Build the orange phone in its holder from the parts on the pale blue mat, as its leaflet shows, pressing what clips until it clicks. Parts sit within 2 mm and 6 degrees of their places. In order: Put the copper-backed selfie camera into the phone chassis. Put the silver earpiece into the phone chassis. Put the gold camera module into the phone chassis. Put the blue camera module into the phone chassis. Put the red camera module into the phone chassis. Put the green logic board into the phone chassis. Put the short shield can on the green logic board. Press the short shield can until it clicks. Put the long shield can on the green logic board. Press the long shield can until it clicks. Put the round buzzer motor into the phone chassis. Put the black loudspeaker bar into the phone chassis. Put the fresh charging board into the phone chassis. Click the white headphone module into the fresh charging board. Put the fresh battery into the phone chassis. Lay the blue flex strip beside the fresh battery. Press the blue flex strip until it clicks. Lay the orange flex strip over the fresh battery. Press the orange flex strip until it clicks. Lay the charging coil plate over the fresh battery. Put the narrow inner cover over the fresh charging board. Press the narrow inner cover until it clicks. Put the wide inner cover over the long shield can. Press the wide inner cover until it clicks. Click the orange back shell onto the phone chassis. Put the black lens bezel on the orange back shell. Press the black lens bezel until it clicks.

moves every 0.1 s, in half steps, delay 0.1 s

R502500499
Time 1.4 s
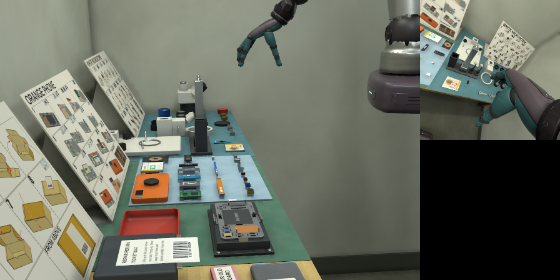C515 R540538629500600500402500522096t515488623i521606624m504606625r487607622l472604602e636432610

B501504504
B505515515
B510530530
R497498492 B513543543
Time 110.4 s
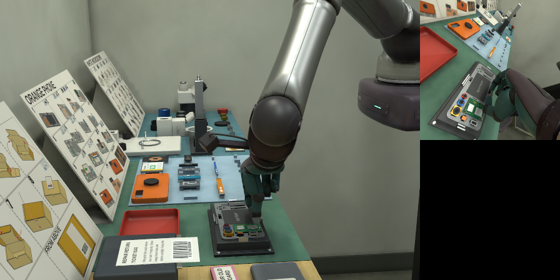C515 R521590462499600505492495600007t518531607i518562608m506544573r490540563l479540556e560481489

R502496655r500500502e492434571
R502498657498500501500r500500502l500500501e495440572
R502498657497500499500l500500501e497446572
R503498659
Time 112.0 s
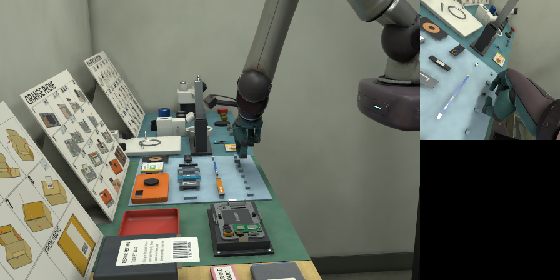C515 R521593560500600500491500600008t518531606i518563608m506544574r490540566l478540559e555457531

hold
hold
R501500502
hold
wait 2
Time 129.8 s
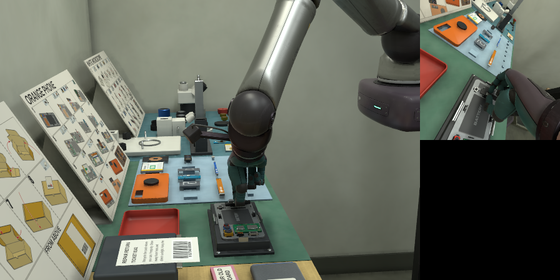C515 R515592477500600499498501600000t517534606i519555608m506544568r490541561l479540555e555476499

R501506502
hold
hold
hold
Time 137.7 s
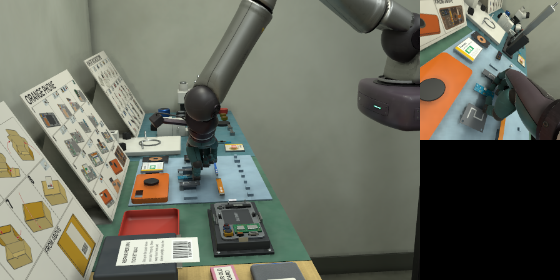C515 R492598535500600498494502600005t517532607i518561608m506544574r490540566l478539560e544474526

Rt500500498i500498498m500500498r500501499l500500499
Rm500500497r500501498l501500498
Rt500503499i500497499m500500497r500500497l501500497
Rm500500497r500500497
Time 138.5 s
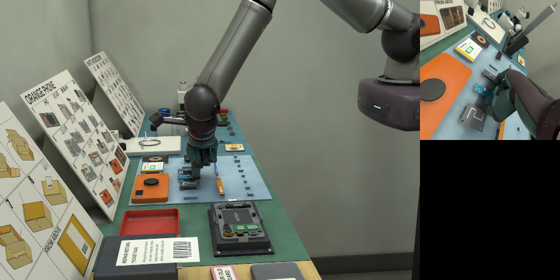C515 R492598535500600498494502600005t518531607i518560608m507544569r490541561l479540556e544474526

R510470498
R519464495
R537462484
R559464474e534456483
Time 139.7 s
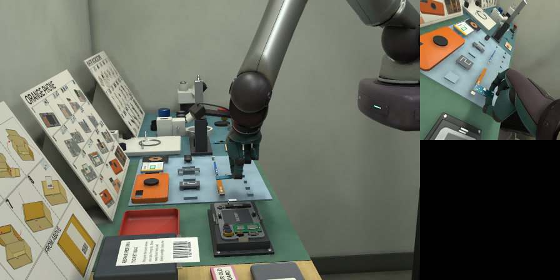C515 R516588502499600499493501600005t518531607i518560608m507544569r490541561l478540555e556463512

R510510398
R508512423
R505512449
R503510473
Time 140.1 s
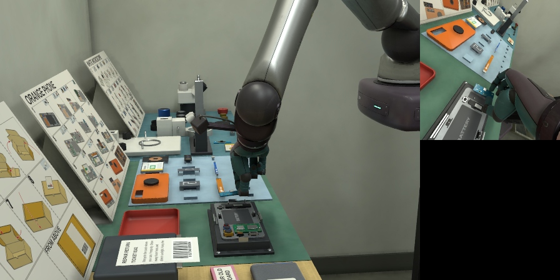C515 R517590486500600499492501600005t518531607i518560608m507544569r490541561l478540555e556470503

R500508489
hold
hold
R503498501
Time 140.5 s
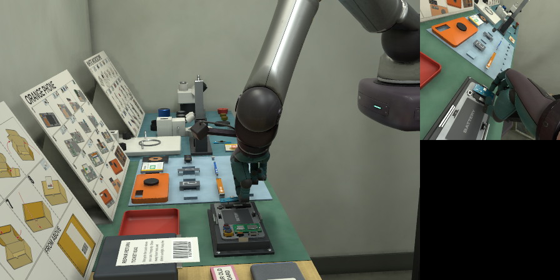C515 R517592482500600499492501600005t518531607i518560608m507544569r490541561l478540555e556472501

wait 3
R501500502498502501500
R503500501496504501500
R503502503494504500500
R503504503494504500500
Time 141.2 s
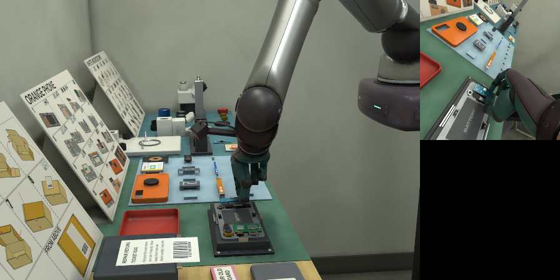C515 R517592482500600498493502600005t518531607i518560608m507544569r490541561l478540555e556472501

R501506504
R501508502
hold
R503504501
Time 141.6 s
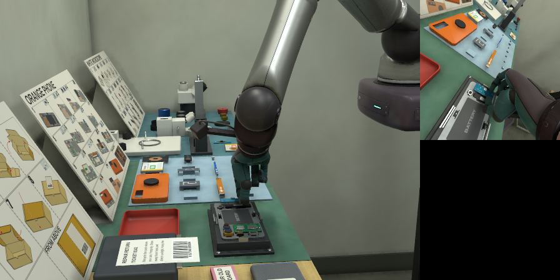C515 R517593482500600495494505600005t518531607i518560608m507544569r490541561l478540555e555472502

hold
hold
hold
hold
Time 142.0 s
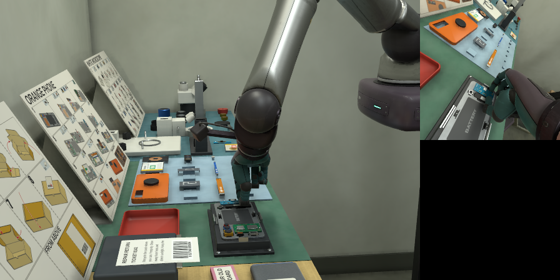C515 R517594481500600495495505600005t518532607i518560608m507544569r490541561l478540555e555473502

hold
Ri500498499
Rt499500500i500499500
Rt500498500i500502500
Rt500495501i500504500
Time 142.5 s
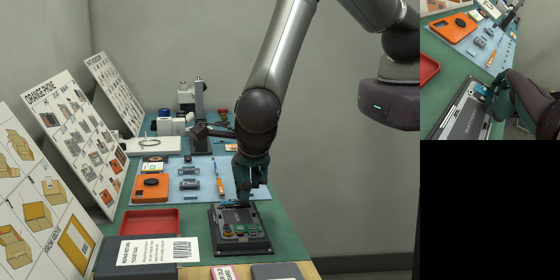C515 R517594481500600495495505600005t518532607i518560609m507544569r490541561l478540555e555473502

Rt500496501
Rt500497500
hold
hold
R501498502
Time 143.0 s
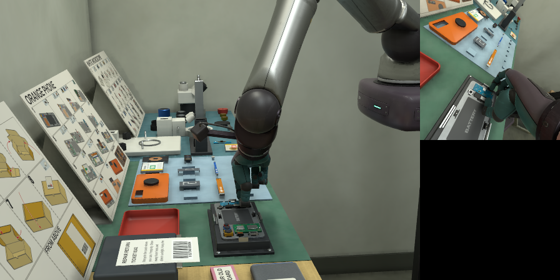C515 R517594481500600495495505600011t518528607i518564609m507544569r490541561l478540555e555473502

R501496502
R501490502
R501484502t500501500i499501499m500500502r500500502l500500501
R503482503t500502500m500500503l500499502
R503484503m500500504r500499503l501499503
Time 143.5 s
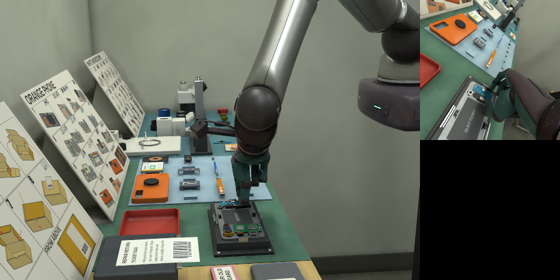C515 R517592481500600495495505600011t518528607i517565608m507544570r490541562l478540556e555472502

R503488501m500500503r500500502
Ri500499500r500500502l500500502
R501496502m500500501r500500502
Rl500500501
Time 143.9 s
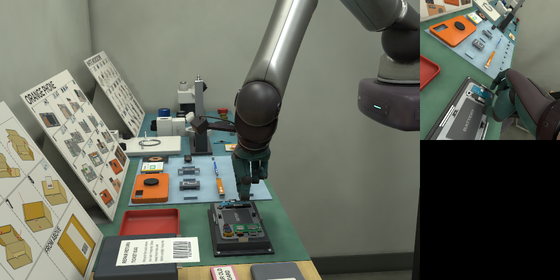C515 R517590481500600495495505600010t518529607i517565608m507543573r490541565l478539559e556470503

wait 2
R501498508
R501496519t500502499i501497499m500500499r500500499l500500499
R500494540t499500500i500499500m500500501r500500501l501500500
R498492563t500501500r500500501e503476526
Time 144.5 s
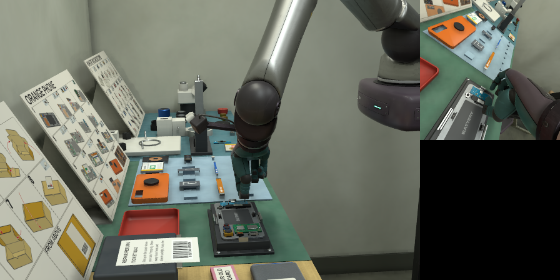C515 R517590483500600495494505600009t518530606i518564608m507543573r490540566l479539559e556470504

R496492593498500501500r500500501l500500501e502468540
R494494617e500464553
R492494635497500499500e498464563
R489498645497500499500e497468567
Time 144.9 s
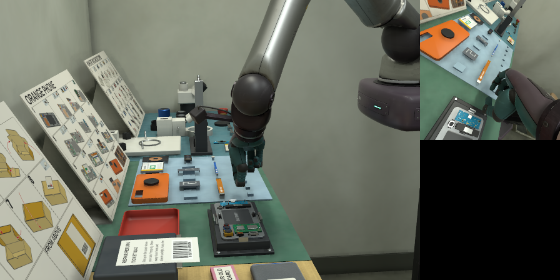C515 R516589500500600494494506600008t518531606i518563608m507543574r490540566l478539560e556465510

R486498648e497472567
R484498649498500501500e497476567
R480498648498498501500e495482568
R478498649e494486570
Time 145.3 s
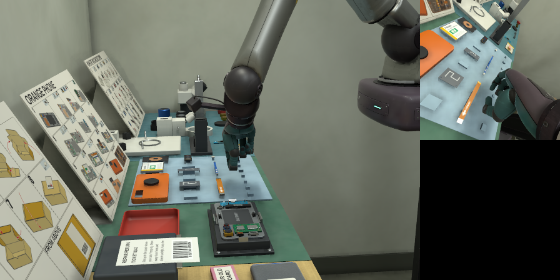C515 R513589526500600493494507600008t518531606i518563608m507543574r490540566l478539560e556459522

R476498649498498501500e492492571
R475498648e492496571
R477500645497500499500e491500569
R476502639497500499500
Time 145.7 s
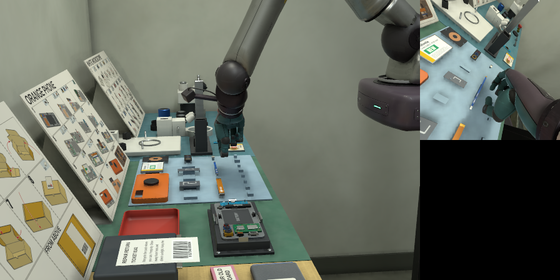C515 R509589552500600491493509599008t518531606i518563608m507543574r490540566l478539560e554457535

R480508620498500501500
R483514600
R488518571
R494520547498500501500
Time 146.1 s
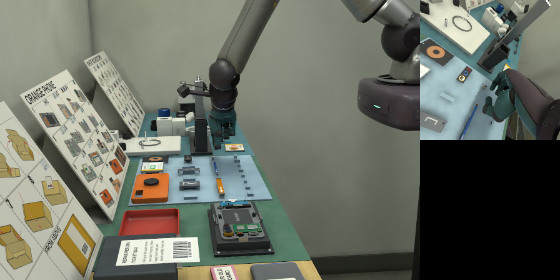C515 R505591573501599490493510599008t518531606i518563608m507543574r490540566l478539560e552459547

R496518525
R500514511
hold
hold
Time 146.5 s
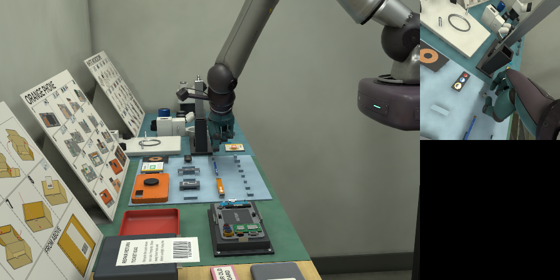C515 R504594577501599489493511599008t518531606i518563608m507543574r490540566l478539560e550462550

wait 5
R502500499
hold
hold
R500500500
R498504501
R496508500
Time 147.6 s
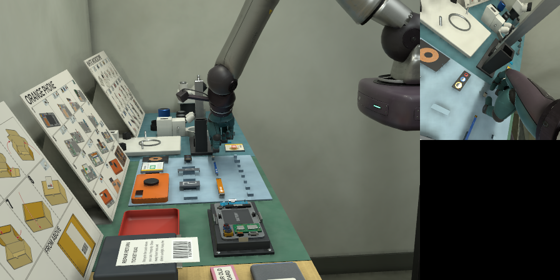C515 R504595577500599489493511599008t518531606i518563608m507543574r490540566l478539560e550462550

R496512500502500499500
R497512499
R500512500
R501510502
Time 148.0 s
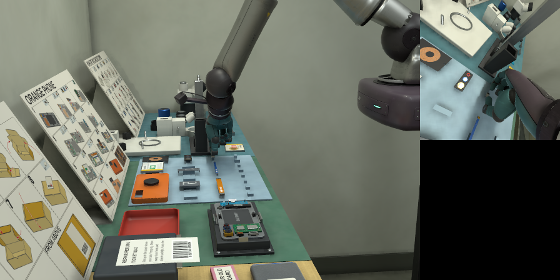C515 R503596577501599490493510599008t518531606i518563608m507543574r490540566l478539560e549464550

R501506502
hold
hold
hold
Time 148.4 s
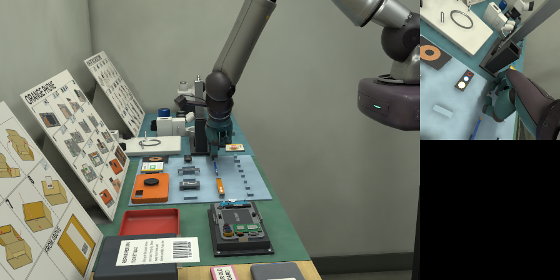C515 R503598577501599490493510599008t518531606i518563608m507543574r490540566l478539560e548465549

Rt500505500i501495500
hold
Ri501495500
Ri501495500
Ri500495500
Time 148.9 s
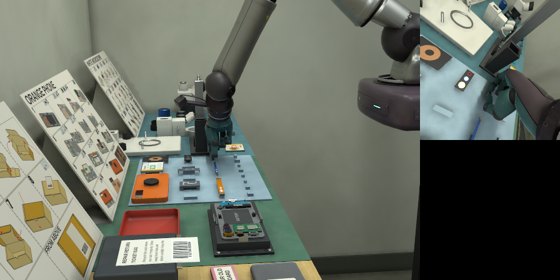C515 R503598577501599490493510599001t518535606i519558608m507543574r490540566l478539560e548465549

Rt500498500i500499500
R502500499t500500498i500498498m500500499r500500499l501500499
Rt500502498m500500497r500500497l501500497
Rt500503498i500496498
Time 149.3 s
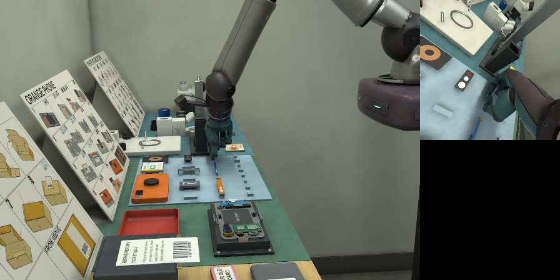C515 R503598577501599490493510599001t518534606i519556608m507543574r490540566l479539559e548465549

Rt500503499m500500497r500500497l500500497
R503498501m500500497r500500497l500500498
R503496501m500500497r500500497l500500498
R503490501m500500497l500501498
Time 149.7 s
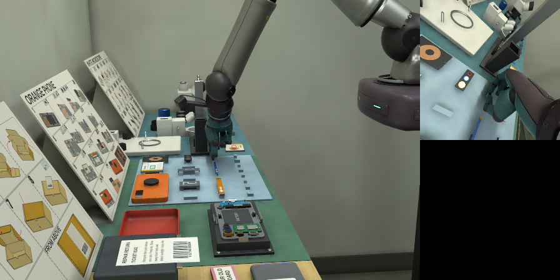C515 R503598577501599490493510599001t518534606i519556608m507544570r490540562l479539556e548465549

R501480502
R502472495m500501498r500501498l500501499
R503466484e517476489
R503464463
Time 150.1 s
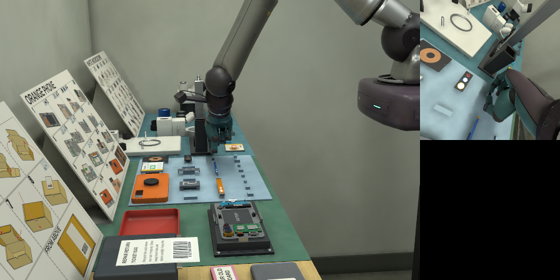C515 R503595576501599490493510599001t518534606i519556608m507544567r490541560l478540554e549463550

R504464441
R506470412
R509478386
R510488364
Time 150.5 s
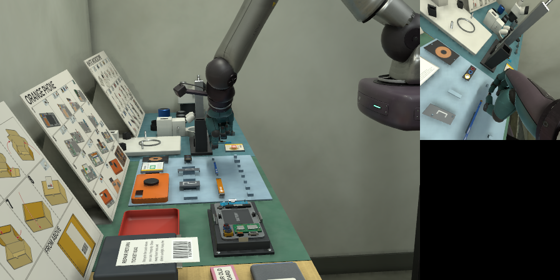C515 R504589565501599490493510599001t518534606i519556608m507545567r490541559l478540554e553459545

R511494351e503502428
R511498345e502510425
R512500340e500514425
R512500340e499520428
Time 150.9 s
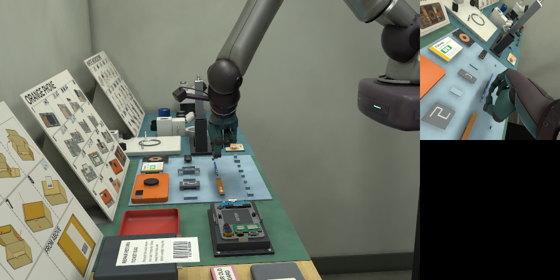C515 R505588538501600490493510599001t518534606i519556608m507545567r490541559l478540554e554458533

R512500340498498501500
R512500340
R510500343
R511504355
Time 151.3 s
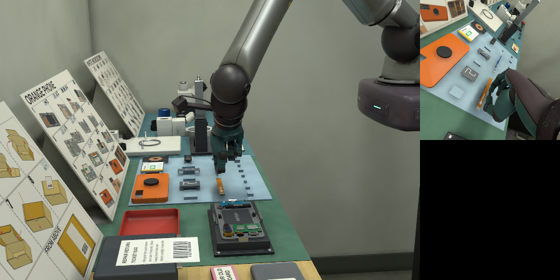C515 R507588509500599490492510599001t518534606i519556608m507545567r490541559l478540554e553462521

R511508372e499540432
R510510398
R508512423
R505512449
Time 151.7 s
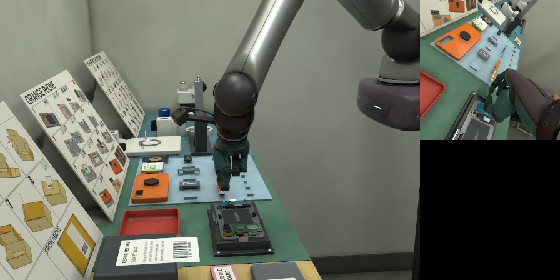C515 R508590487501599490492510599001t518534606i519556608m507544567r490541559l478540554e553469509

R503510473
R500506489
R502504499
hold
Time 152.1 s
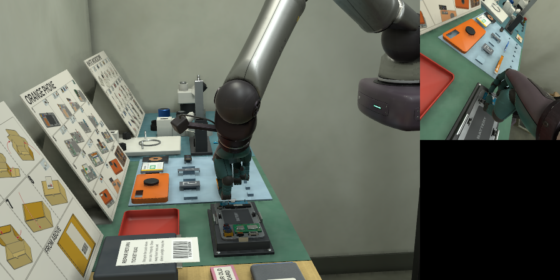C515 R508591482501599490492510599001t518534606i519556608m507545567r490541559l478540554e553473505

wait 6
R501498504
hold
hold
hold
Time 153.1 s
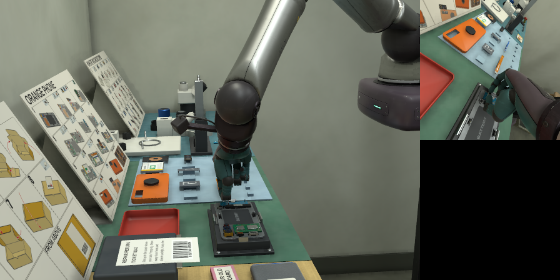C515 R508592482501599490492510599001t518534606i519556608m507545567r490541559l478540554e552473505

R503498501500502500500
R503500501500506500500
R503502501500510500500
R501504502500510500500
R501506502
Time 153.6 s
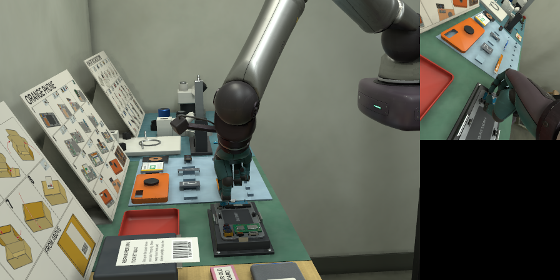C515 R508592482500599490495510599001t518534606i519556608m507545567r490541559l478540554e552473505

R501506502
R503504501
hold
R503500501
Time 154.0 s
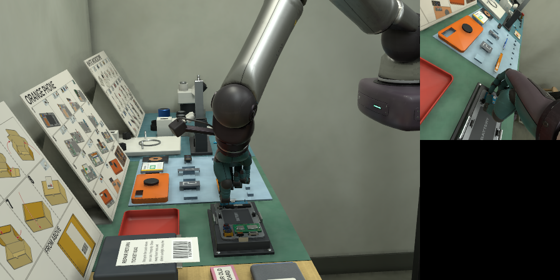C515 R508593482500599490498510599001t518534606i519556608m507545567r490541559l478540554e552475505

hold
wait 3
R501500502t500506497i501494497m500500499r499501499l500500499
R501502502m500500498r499501498l500501498
R501504502t500507497i501493497m500500497
